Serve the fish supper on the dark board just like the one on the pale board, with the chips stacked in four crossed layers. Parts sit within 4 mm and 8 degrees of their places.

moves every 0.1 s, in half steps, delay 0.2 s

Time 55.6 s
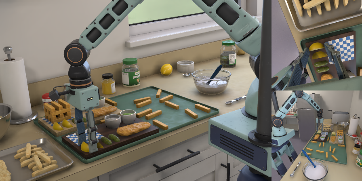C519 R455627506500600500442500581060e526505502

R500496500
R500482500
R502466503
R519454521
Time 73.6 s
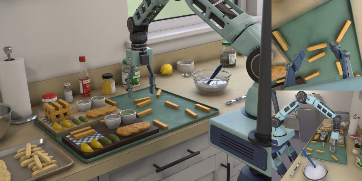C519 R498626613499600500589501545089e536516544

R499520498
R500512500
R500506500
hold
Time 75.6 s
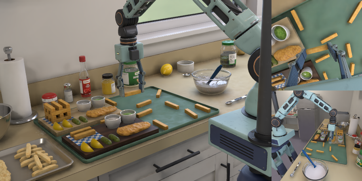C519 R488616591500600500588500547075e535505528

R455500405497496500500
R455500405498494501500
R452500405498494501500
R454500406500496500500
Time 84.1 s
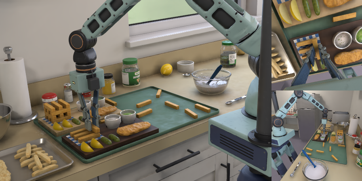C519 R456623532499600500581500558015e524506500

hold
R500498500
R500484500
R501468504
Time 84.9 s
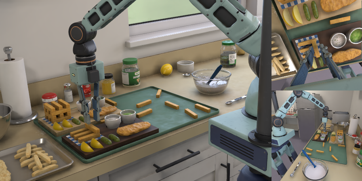C519 R456616535499600500582500558026e526504501

R515500608
R513500607
R514500604
R512500605
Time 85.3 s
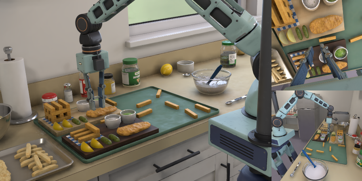C519 R459613558500600500581500558026e526506511

R513500607
R513500607
R513500607
R514502604
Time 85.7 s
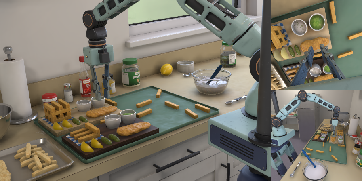C519 R462613581500600500581500558026e525513524

R514508604
R513518597
R508536571
R504548543
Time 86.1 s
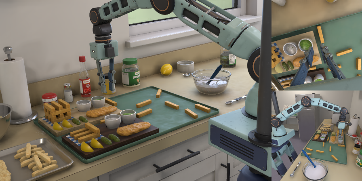C519 R465614604500600500581500558026e524525540

R501546517
R501534504
R500518500
hold
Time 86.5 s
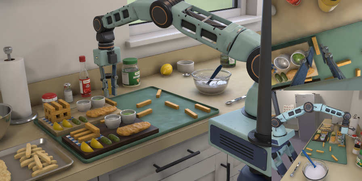C519 R466624612500600500581501558026e524537548

hold
hold
R499512498
R499522498
R499526498
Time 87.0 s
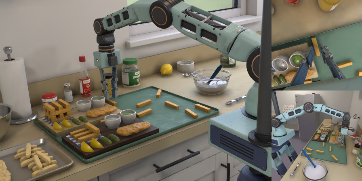C519 R466625612499600500581500558026e524537548

R498518501
R498512501
R500506500
hold
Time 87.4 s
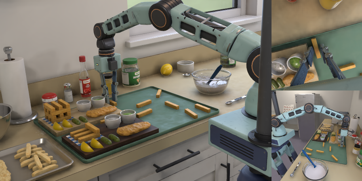C519 R466629612500600500581500558026e523539548

R500500500
hold
R500500500500500500488
hold
hold
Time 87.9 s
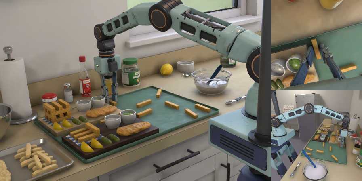C519 R466631612499600500581500558026e523539548

hold
R500490500
R500474500
R499450498
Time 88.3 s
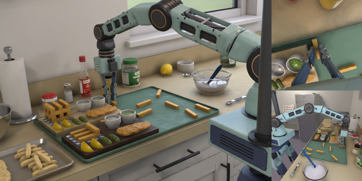C519 R466631612499600500581500558015e523539548

R499428496
R494432469e499458473
R484460431e490444446
R475484405
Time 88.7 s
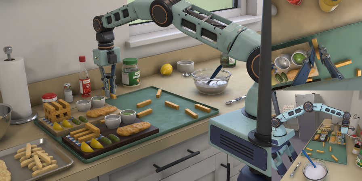C519 R466620612499600500581500558015e524535547

R473496396
R475500395
R475500395
R475500397
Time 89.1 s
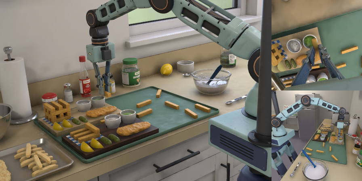C519 R461615593499600500581500558015e522522534

R476500399
R475500397
R473500396
R475500395
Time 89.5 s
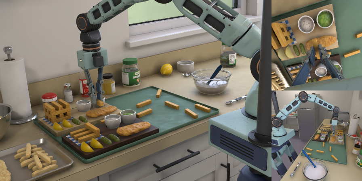C519 R456615571499600500581500558015e522514520

R475500397
R475500397
R475502397
R476508406
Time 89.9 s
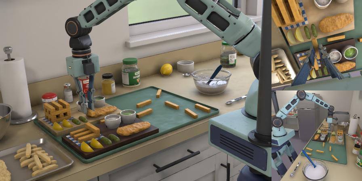C519 R450615547499600500582500558015e522510509

R481516421
R486522444e489510470
R491524469
R497520487
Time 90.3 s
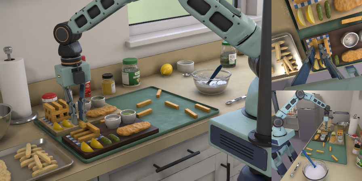C519 R445617527500600500582500558015e520510499

hold
R499502498
hold
hold
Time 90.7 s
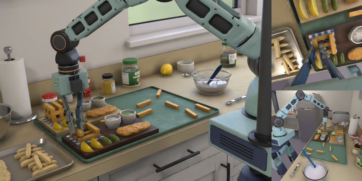C519 R444621523500600500582500558015e519512497

hold
R501506502
R501512502
R500510500
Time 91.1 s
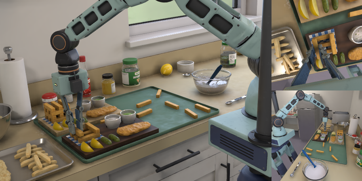C519 R444621523500600500582500558015e519512497

R500506500500500500508
hold
hold
hold
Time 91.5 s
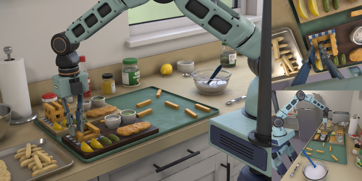C519 R444623523500600500582500558019e518513497

R500496500
R500484500
R501468502500500500540
R517460515500492500540
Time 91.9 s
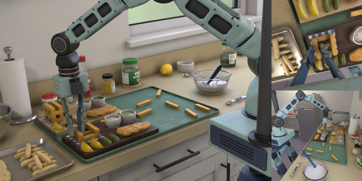C519 R444622523500600500582500558023e518513497

R534460529500482500540
R553474544500472500540
R564490554500466500540
R569498558499464498534
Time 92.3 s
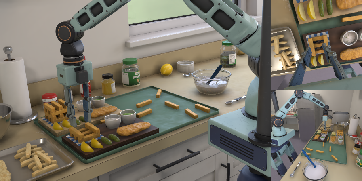C519 R449614527499600500576501565048e523507499

R568500556499464498500
R568500556500464500500
R570500559502464499500
R569500558500464497500
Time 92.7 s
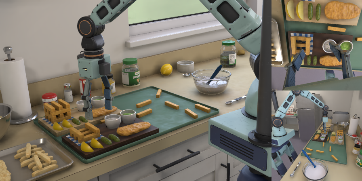C519 R464614540499600500555501583089e532500506

R569500558499464498500
R569500558500464500500e531484524
R566500557500464500500
R568500556502464499500
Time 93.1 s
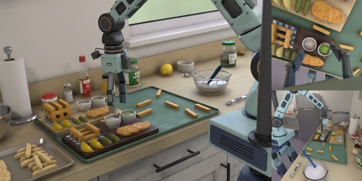C519 R479614553499600499530501595089e540495512

R569500558502464499500
R568500556500464500500
R566500557499464498500
R567500559500464497500
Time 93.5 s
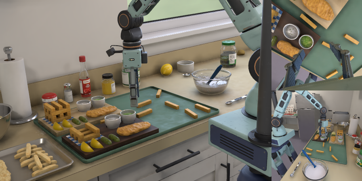C519 R494614565499600500503500600089e547492518

R569500558500464500500
R569502558500464500500
R569506558500464500500
R566514557502464499500
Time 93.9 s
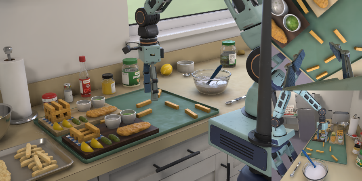C519 R509614578499600499476500597089e554491524

R564522554502466499500
R552534543500472500500
R539542533500480500500
R523538520502488499500e492516522
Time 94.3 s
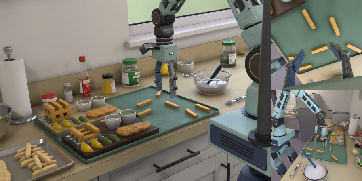C519 R524618591499600500451500587089e560492531

R511532507
R500518500
R500504500500500500500
hold
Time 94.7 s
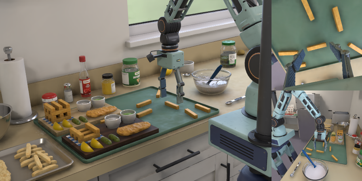C519 R528625594500600500444500583089e559496537

hold
R500512500
R500524500
R500526500
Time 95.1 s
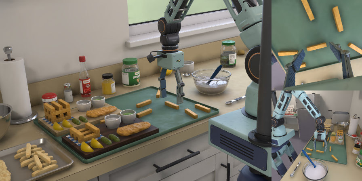C519 R528626594499600500444500583089e559496538

R500520500
R502512499
R502506499
R500502500
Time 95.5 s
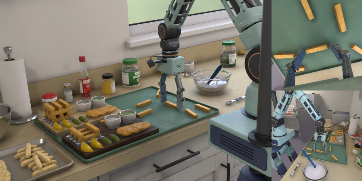C519 R528631594500600500444500583089e558498540

hold
R498500501500498500484
hold
hold
hold
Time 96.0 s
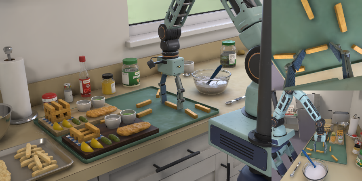C519 R528631594500600500444500583089e557498540

hold
hold
R499492498
R498476497
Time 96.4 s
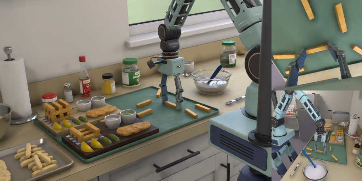C519 R528631594500600500444500583075e557498540

R488460489
R474446477
R453446461
R438456447
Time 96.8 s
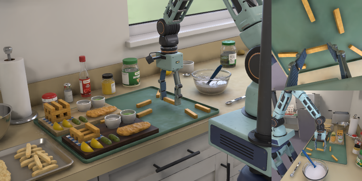C519 R526625592499600500444500583075e558496538

R426470439500500500500
R425482435
R422492434
R422496434
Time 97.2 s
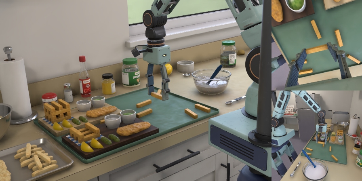C519 R512616580499600500444500583075e557492529

R422500434
R423500436500498500500e464508475
R424502433e463508473
R424500433
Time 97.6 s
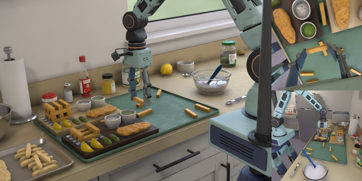C519 R495615566500600500444500583075e551492523

R423500436
R422500434
R421500433500498503500
R421500433
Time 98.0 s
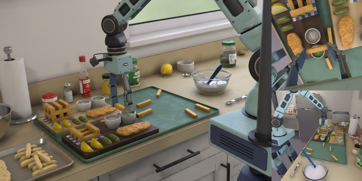C519 R478615551500600500443500582075e543495518

R423500436
R423502436
R431508442
R444514452
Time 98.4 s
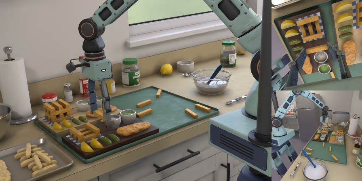C519 R461615536500600500443500582075e534500514

R462522469
R483526485
R496520498
R500508500
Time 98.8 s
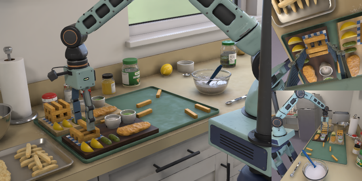C519 R450619527500600500442500582075e526506510

hold
hold
hold
R501508502
R501514502
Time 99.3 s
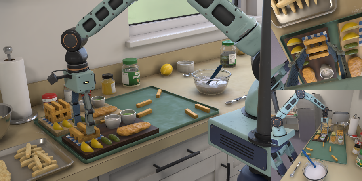C519 R450621527499600500442500582075e525507510

R500512500
R500506500500500500508
hold
hold
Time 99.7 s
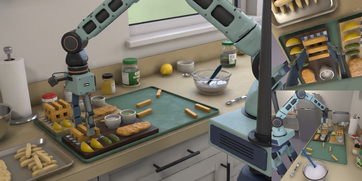C519 R450623527499600500442500582075e524508511

hold
R500498500
R500484500e503494490
R502468503
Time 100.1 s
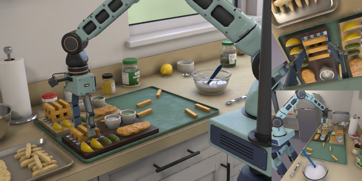C519 R450623527499600500442500582083e524508511

R519462518500498500500
R540466540500496500460
R559480558500496500460
R569492568500494500460
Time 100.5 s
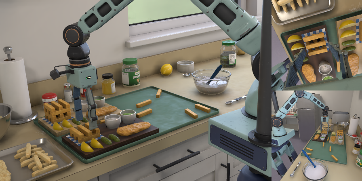C519 R453617530499600500441500581083e527505510

R573500572499494498500
R573500572500496497500
R576500573502494499500
R574500571502494499460
